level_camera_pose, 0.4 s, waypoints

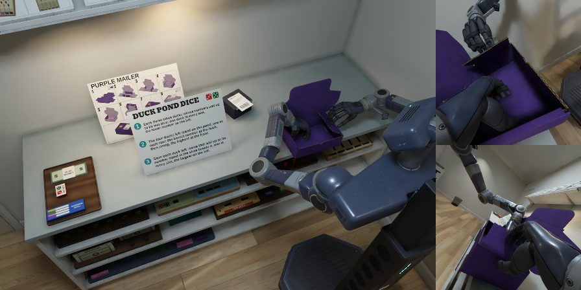R 540 1195 1109, -61 77 -19, -73 -64 -22, 49, tips 15 14 125, 21 77 125, 4 79 125, -13 80 121, -28 82 109. L 378 1271 1073, 8 99 -14, -93 3 -37, 51, tips 15 -14 125, 21 -79 125, 4 -80 125, -13 -80 121, -27 -81 110. Base. Camera 1290, -1 77 64, 100 1 0
R635799527439577481427436478049t500500500i500500500m500500500r500500500l500500500 L594818518508599486407503463051t500500500i500500500m500500500r500500500l500500500 B500500500

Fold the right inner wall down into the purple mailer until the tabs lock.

R633802527466593489410465473051i501504500 L594820518509598485407503464053t500502500m500497502
